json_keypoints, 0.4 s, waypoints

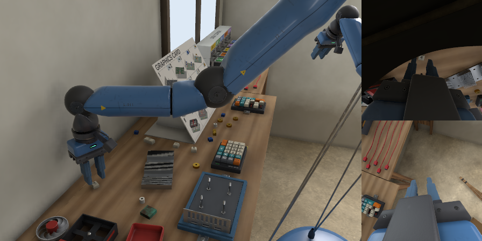R 412 -397 191, 50 -27 -82, -48 -88 0, 28. L 431 658 41, 0 -1 -100, 6 -100 1, 28. Base. Camera -238 895 564, 69 -56 -47, -63 -78 0
{"right": {"points": [352.0, -365.0, 290.4, 422.9, -376.6, 191.4, 400.2, -418.3, 191.5]}, "left": {"points": [431.2, 659.2, 160.8, 432.1, 633.8, 41.0, 429.4, 681.9, 40.5]}, "base": [0.0, 0.0, 0.000]}

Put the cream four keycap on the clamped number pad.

{"right": {"points": [351.6, -365.5, 290.3, 422.6, -377.1, 191.4, 399.9, -418.8, 191.4]}, "left": {"points": [432.0, 659.9, 136.4, 433.5, 635.2, 16.5, 430.6, 683.3, 16.3]}, "base": [-0.2, 0.0, 0.000]}
